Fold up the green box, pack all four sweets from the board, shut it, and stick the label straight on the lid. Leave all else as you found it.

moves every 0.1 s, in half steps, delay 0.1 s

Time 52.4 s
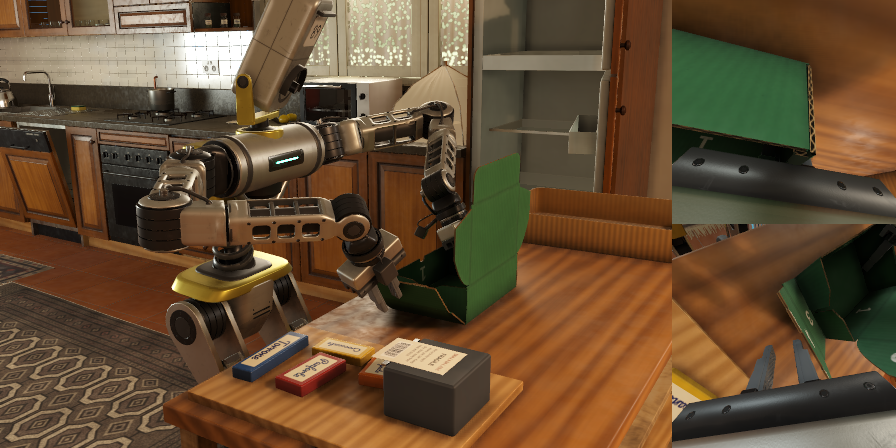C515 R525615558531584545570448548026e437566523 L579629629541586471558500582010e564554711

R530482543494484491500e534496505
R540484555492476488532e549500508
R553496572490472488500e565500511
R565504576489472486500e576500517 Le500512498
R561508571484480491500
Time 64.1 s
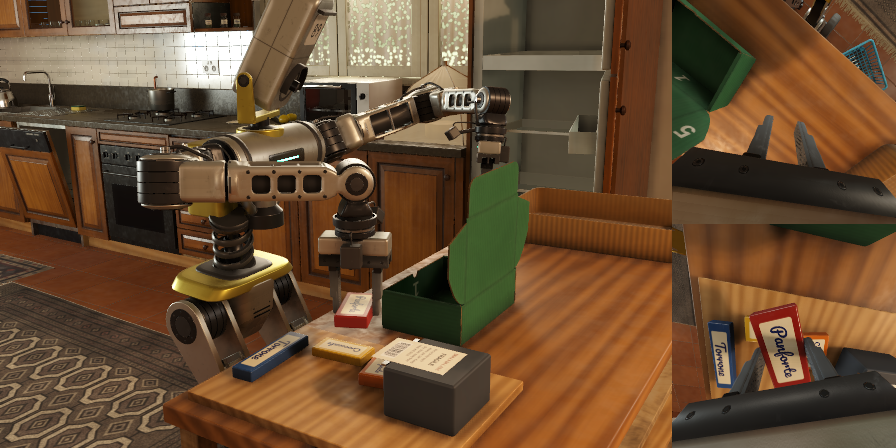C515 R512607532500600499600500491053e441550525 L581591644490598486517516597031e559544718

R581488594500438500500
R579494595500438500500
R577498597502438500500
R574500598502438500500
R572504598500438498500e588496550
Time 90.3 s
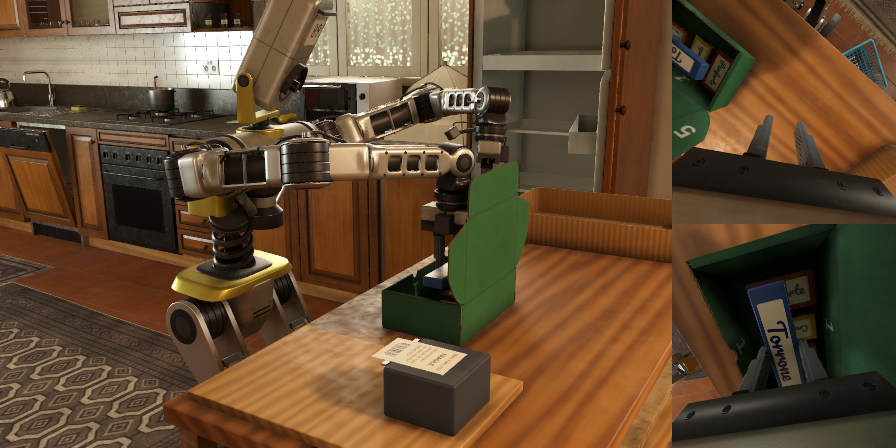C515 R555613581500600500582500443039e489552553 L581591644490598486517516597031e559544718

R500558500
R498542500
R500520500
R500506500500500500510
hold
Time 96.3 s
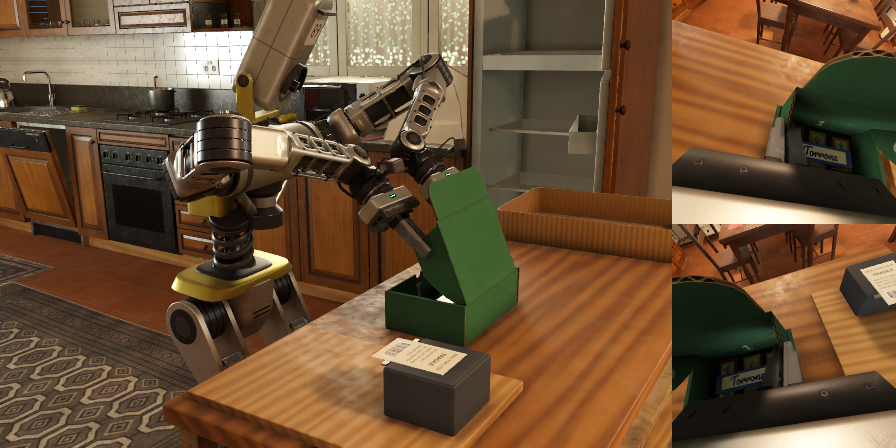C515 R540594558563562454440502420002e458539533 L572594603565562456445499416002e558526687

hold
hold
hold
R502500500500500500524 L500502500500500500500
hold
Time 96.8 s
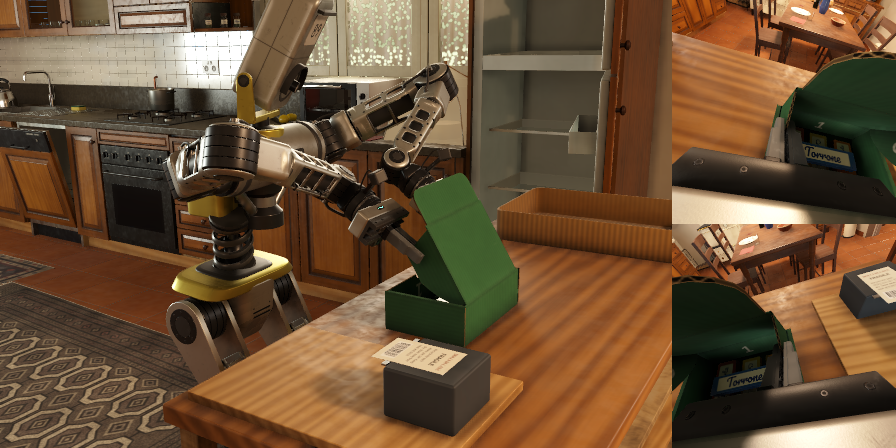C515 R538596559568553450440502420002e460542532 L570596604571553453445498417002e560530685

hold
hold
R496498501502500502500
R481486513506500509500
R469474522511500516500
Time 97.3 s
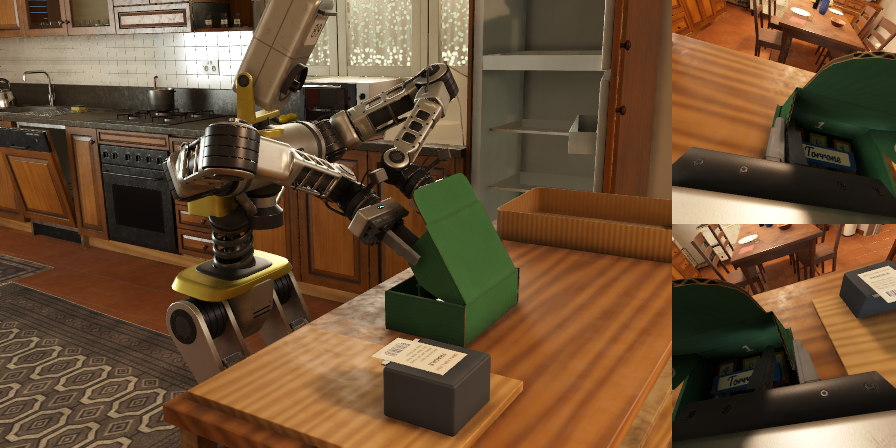C515 R538596560568555450440502420026e460542533 L570596605571552452445498417002e560530685

R466470520517500518500
R471476511522500514500
R479484504529500510500e454492487
R486488497538502505500e446504483
R487488491550504504500e429518476
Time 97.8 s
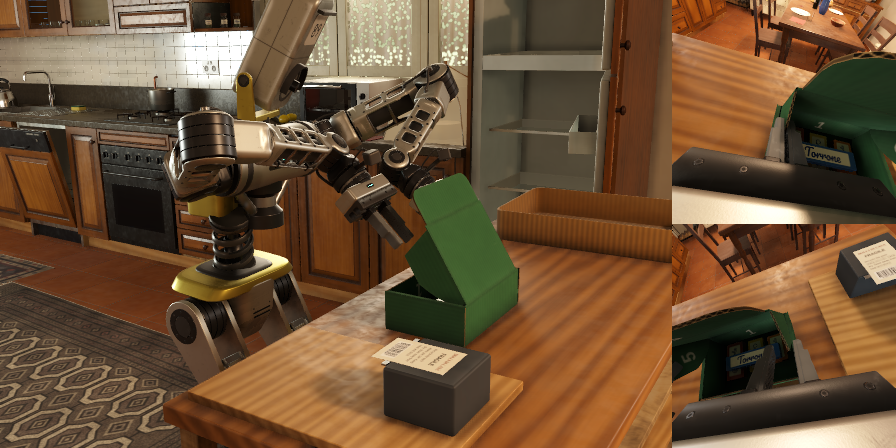C515 R530590563560571464439511421026e451537531 L570596605571552452445498417002e560530685

R484486487562504504500
R485484485567502503500
R487482485565502503500
R490484488560502504500
R494486489555502503500
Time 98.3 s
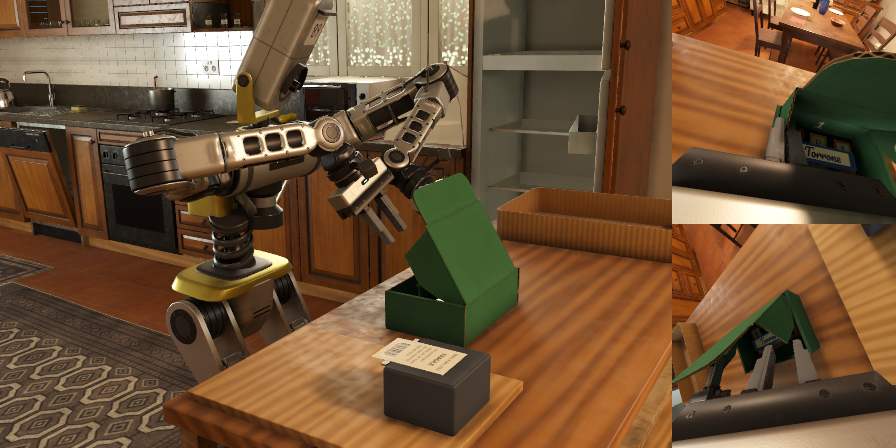C515 R526585559557582511436552443026e429547525 L570596605571552452445498417002e560530685

R498486491553502502500
R499486494553502502500
R501488494553498502500
R503490496551496502508
R505490497551496502500
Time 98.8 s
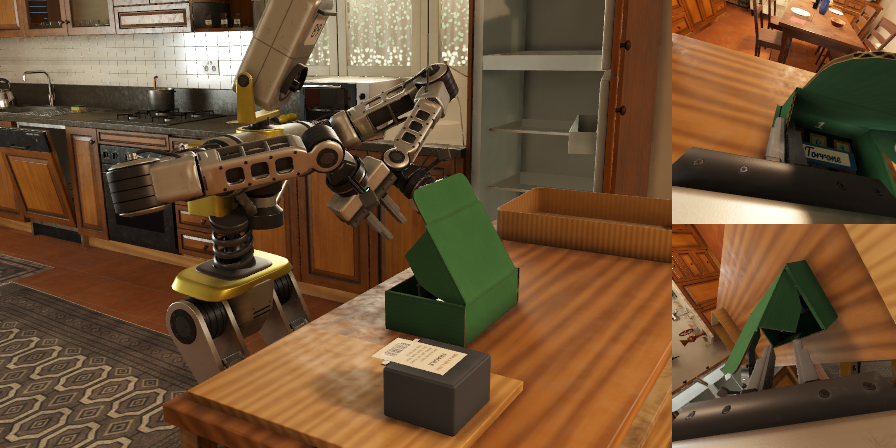C515 R526581557555569548435571473031e425555523 L570596605571552452445498417002e560530685

R507490497553496502500
R509488498560496504500
R513486498567494503500
R515484499571494502500
R516484499573494502500
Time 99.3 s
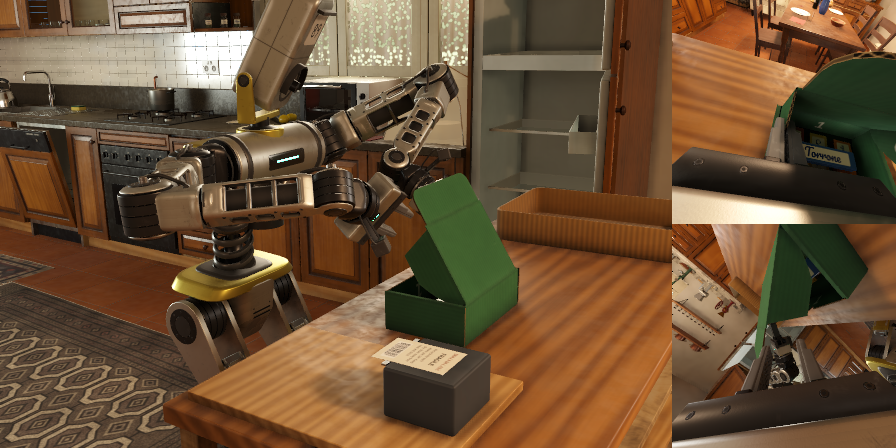C515 R529578556551532580433573513034e430564523 L570596605571552452445498417002e560530685

R514486501565496503500e530538502
R512488502556496503500
R510490502549496501500
R511492504544498503500
R517488516534498503500
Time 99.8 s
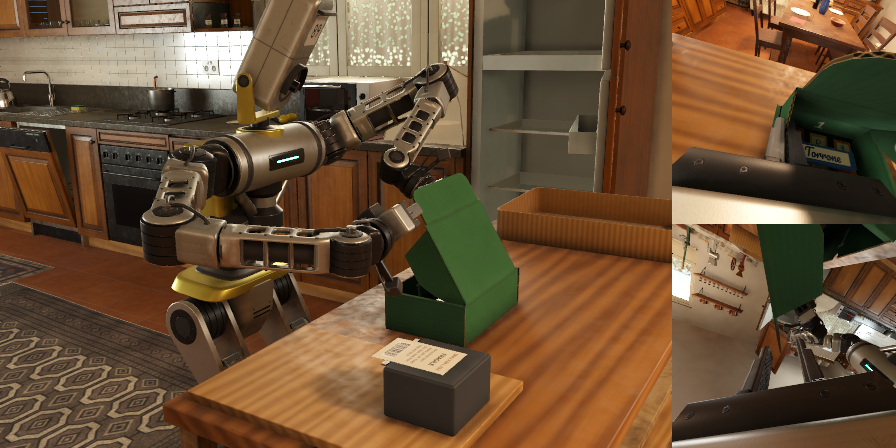C515 R532575557547490588430557544034e436574524 L570596605571552452445499417002e560530685

R523484527522498500500
R529484538
R528488544502500500466
R516492532
R506498511
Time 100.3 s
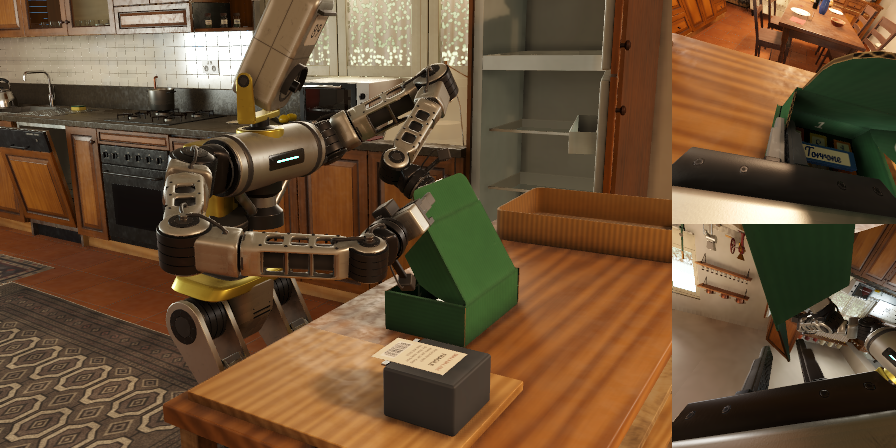C515 R538571566547481586430551549034e441577525 L570596605571552452445499417002e560530685

hold
hold
hold
hold
hold
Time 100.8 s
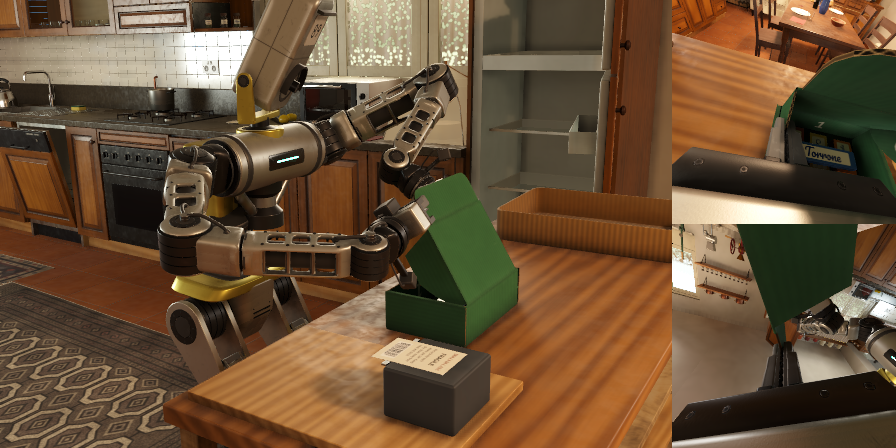C515 R539572566547481586430551549002e441577525 L570596605571552453445499417002e560530685

hold
hold
L500502500500500500524
hold
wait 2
L491490506503500505500
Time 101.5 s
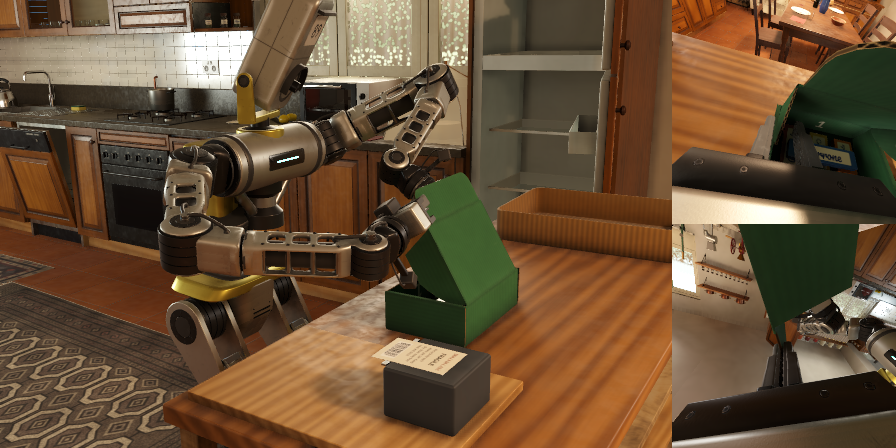C515 R539571566547481586430552549002e441577525 L570597605571553453445499417026e560530685

L474478517507500514500
L469472524513500519500
L478474528513500517500
L497480534513500517500
L521486547513500519500e490494571
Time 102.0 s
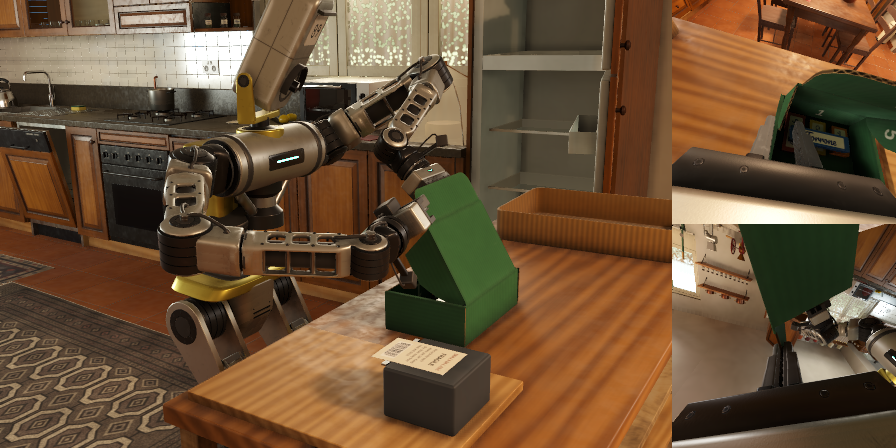C515 R539571566547481586430552549002e441577525 L564591610563565458445499416026e558525691

R495504503495500493500 L548488554514500521500e491508586
R491508506488500479500 L572492559517500526500e499536587
R488512510478500467500 L584498539522500531500e507538548
R486518511471498460500 L591508504528502536500e514518482
R484522511468498455500 L588514468528504536500
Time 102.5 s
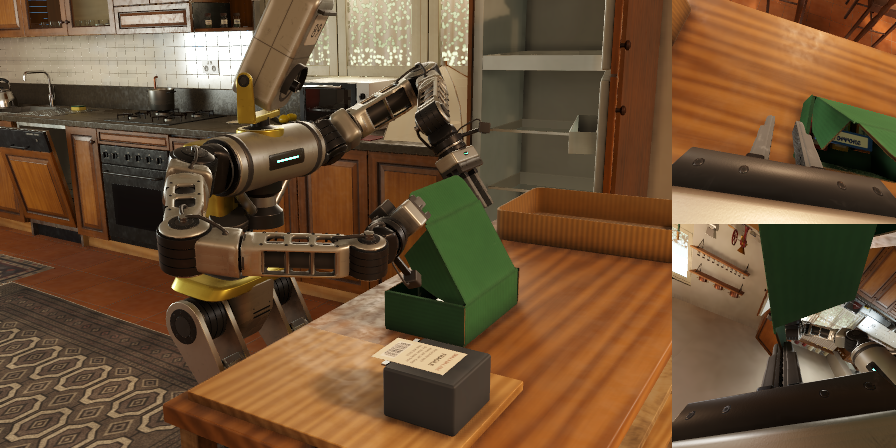C515 R537573567544484588440568542002e441578525 L581589622545584470445499416026e557530710

R484524511468498455500 L578518448524504531500
R486524509470500457500 L567520442521502529540
R486524509473498462500 L549520438517502526540
R488524508474498464500 L537520438516502523540
R489524506473498462500 L520524431513502519524
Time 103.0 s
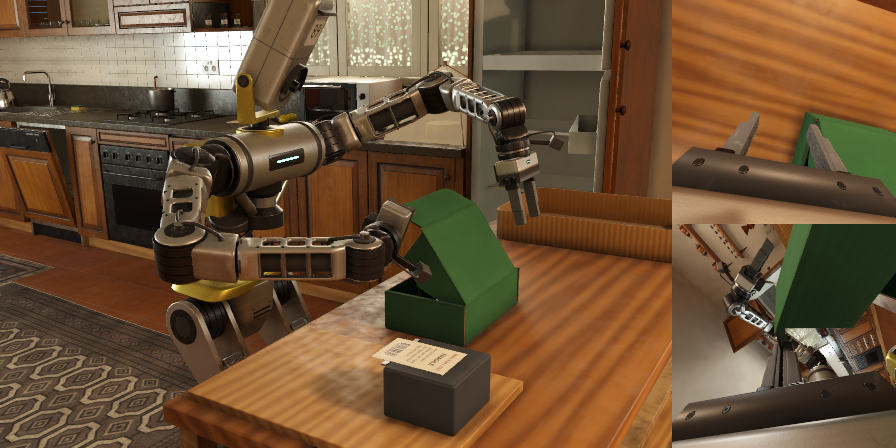C515 R532579570539492592471593521002e439580526 L599594608518598488443500418066e562534685

R491526506471500460500e494504501 L496532416504502511500
R488530508468500455500e492504500 L476536406499502506500
R488534508465500452500e490506500 L460536402497500504500
R491534506465500452500e490506500 L452536405495500503500
R493532505466500455500 L449536406495500505500
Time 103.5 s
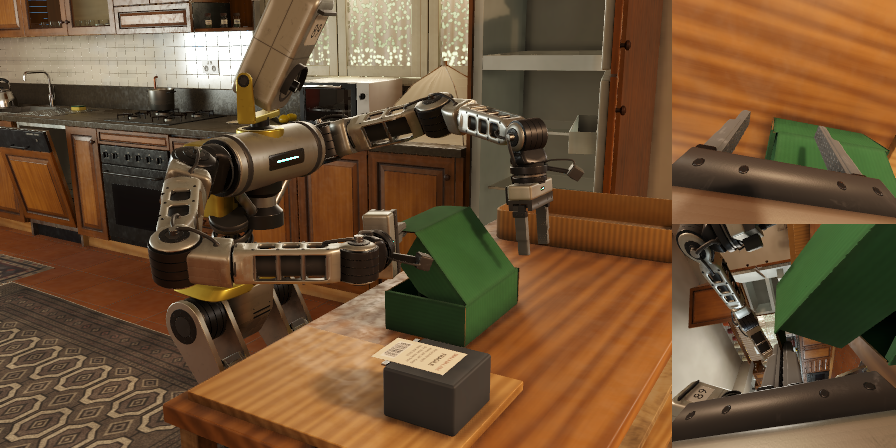C515 R529586572538502593510599493002e437582526 L594603585508599490442496419090e558544657

R495532503466500455500 L450540411495500505500
R498534502466500455500 L446550420
R498534502467500453500 L450554445498500502500
R500534500465500452500 L459552482
R502530498464500454500 L470544508
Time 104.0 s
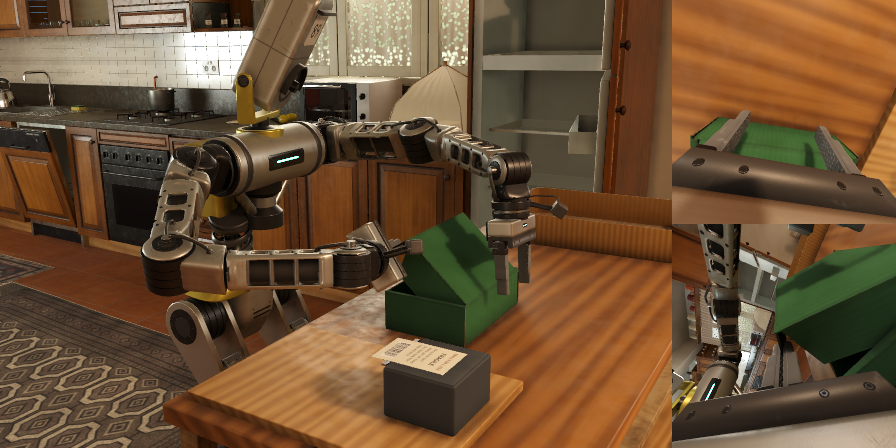C515 R528595573541513590550580466002e434585526 L580615565504599487442492419090e547555637

R502528498468500457500 L478526516
R502526498470500457500 L483512513
R505526497468500457500
R505514497476502469500
R502498498495502495500
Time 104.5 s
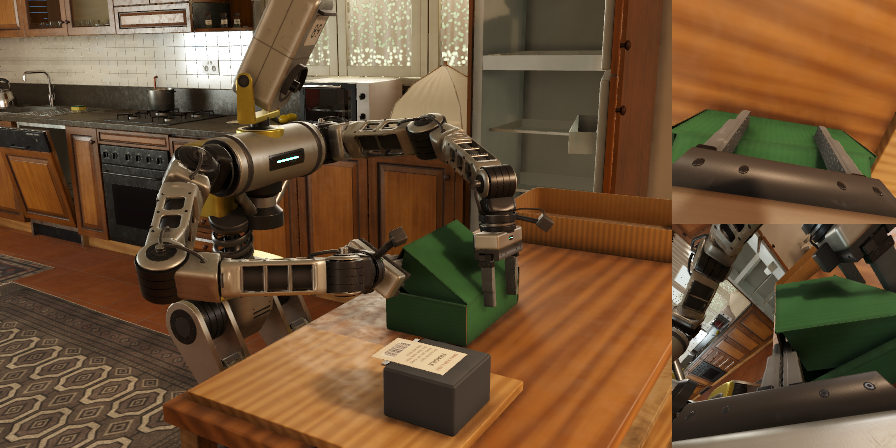C515 R529602572548520586574543449002e431589528 L576620568504599487442492419090e552554643

R496488501514500521500
R495480503524500535500
R495478503525500538500
R498478502524500535500e509482494
R498478502524500535500
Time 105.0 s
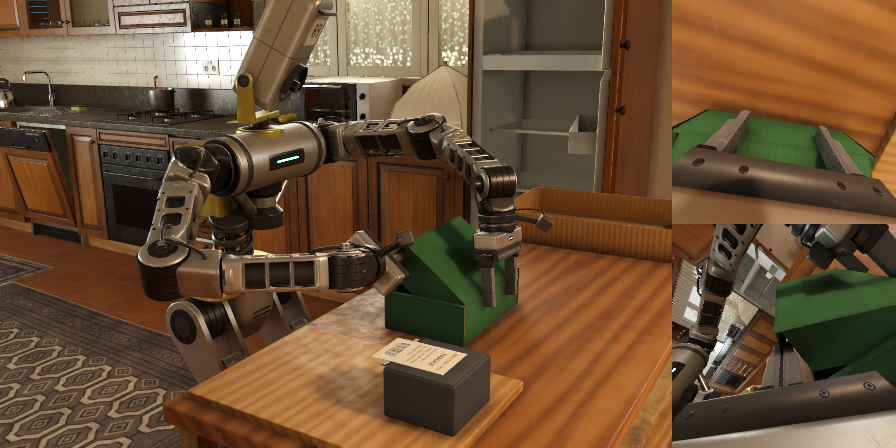C515 R528598573544516589560569458002e432587527 L576620568504599487442492419091e552554643

R502470498527500540500
R505468497530500545500
R505468497528500542500
R505470495528500542500
R509466494530500543500
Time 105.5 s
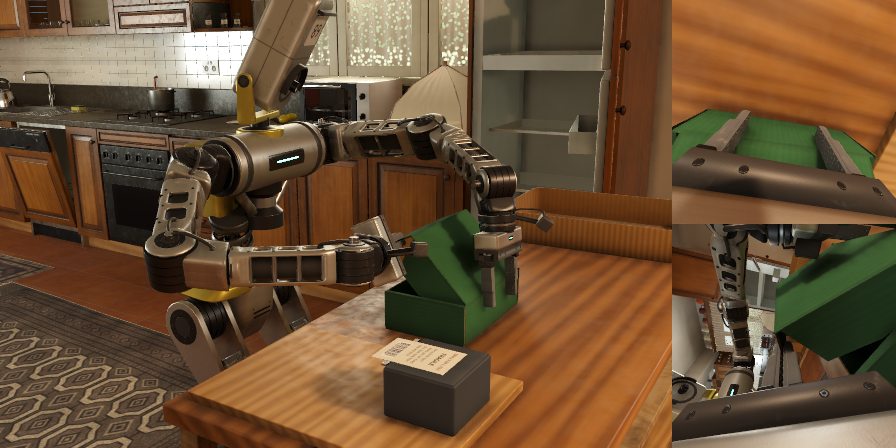C515 R529590572539508592531592478002e435584526 L576620568504599487442492419090e552554643

R507472495526500536532
R505486497513500519500
hold
R500500500
R496500489
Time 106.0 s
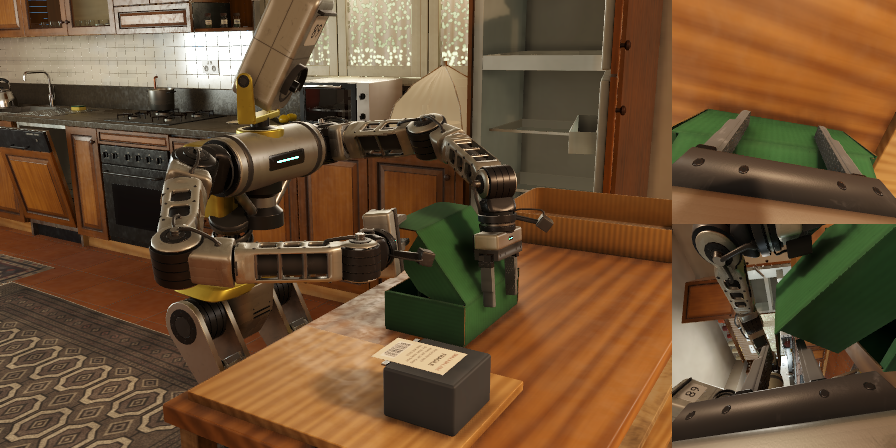C515 R530586571538503593511599492034e438582526 L576620568504599487442492419091e552554643

R486498467
R481496453498500500500
R482490456494496499500
R488484469488492498500
R493478482476488495500
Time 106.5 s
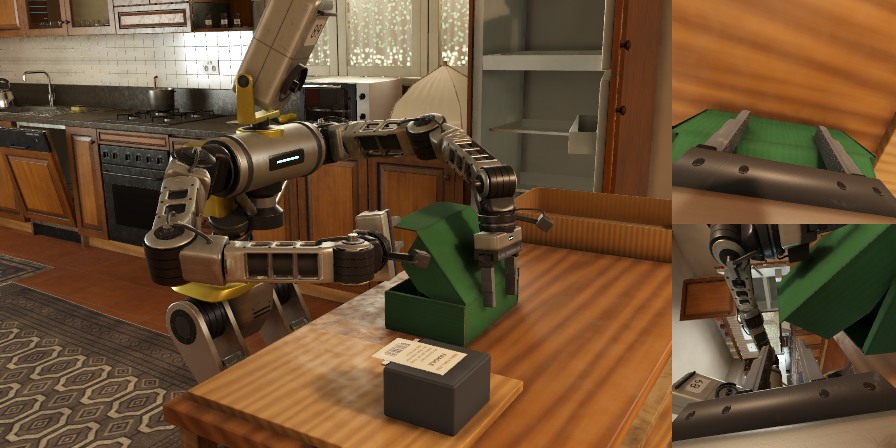C515 R527584562536506593512599489034e436581525 L576620568504599487442492419090e552554643

R496470489465480493521
R497458493451472488500
R502456498445468487500e561430502
R509460506443468487500
R516470511443470489500
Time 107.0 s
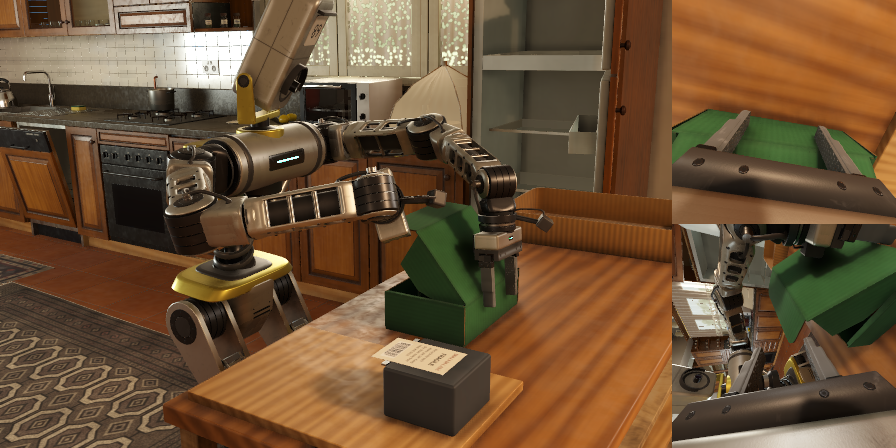C515 R526574560517540590527586457055e446569525 L576620568504599487442492419090e552554643

R521482516445470489500
R526490522443468487500
R533496529442468486500
R538500534440466486500
R541504539438464486500
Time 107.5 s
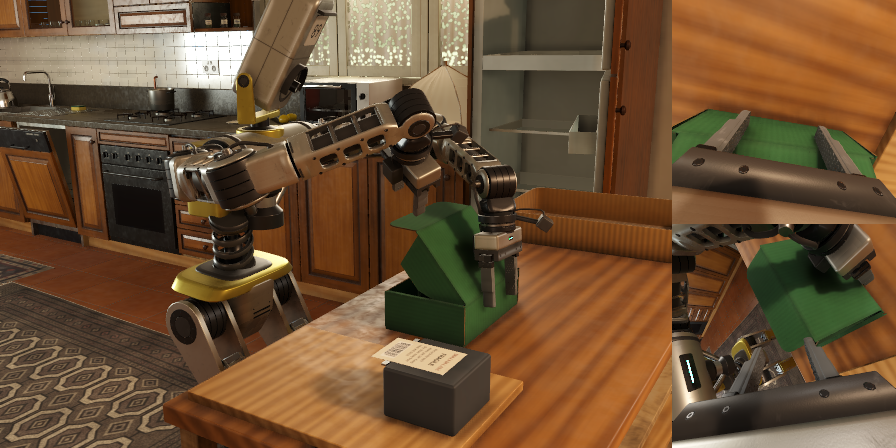C515 R533571566502580560553550431055e463553531 L576620568504599487442492419090e551554643

R543506539436464485500
R543506541436466485500
R542504537440468486500
R535504531449472488500
R524502521465482491500
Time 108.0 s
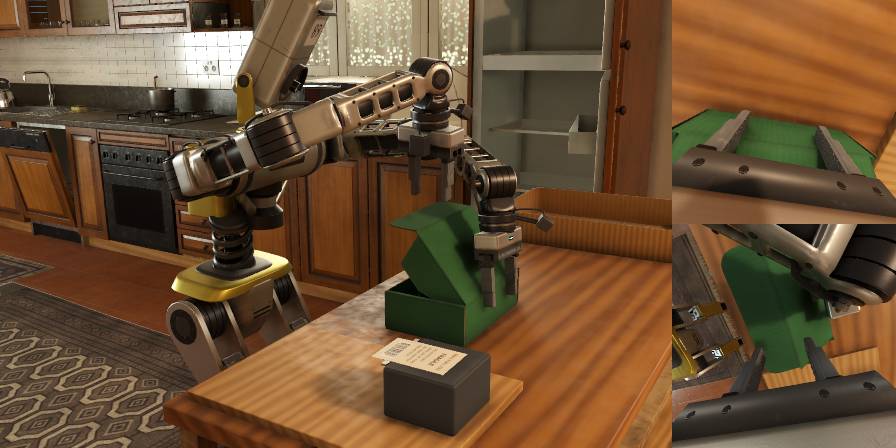C515 R545572576503600507578502437055e478539545 L576620568504599487442492419090e551554643

R510502510484492497500
hold
R500500498
hold
hold
